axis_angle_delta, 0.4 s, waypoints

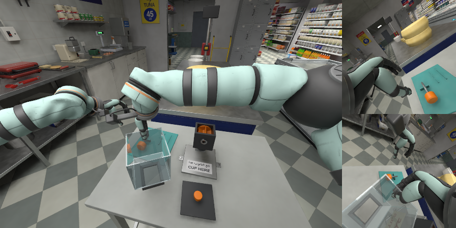R 495 112 236, -13 -5 -99, 92 37 -14, 0, tips 14 34 104, 18 43 104, 3 43 104. L 614 226 222, 21 -29 -93, -96 12 -25, 49, tips 13 -9 105, 18 -71 106, 3 -71 105. Base. Head 3 23. Camera 189 7 531, 83 5 -56, 5 -100 -1

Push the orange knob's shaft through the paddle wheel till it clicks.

right position: 0.6 -9.3 6.0; rotation: -0.01 0.04 -1.00 15.2; thumb: 0.7 4.2 -3.3; index: -0.2 -2.7 -1.9; middle: 0.1 -1.3 -0.8
left position: -1.4 -0.9 -4.5; rotation: 0.49 -0.48 -0.73 28.3; gripper: 6.1; thumb: 0.0 0.6 0.0; index: 0.0 -0.5 0.0; middle: 0.0 -0.5 0.0
base: 0.0 0.0 0.0
head: -0.1 0.1
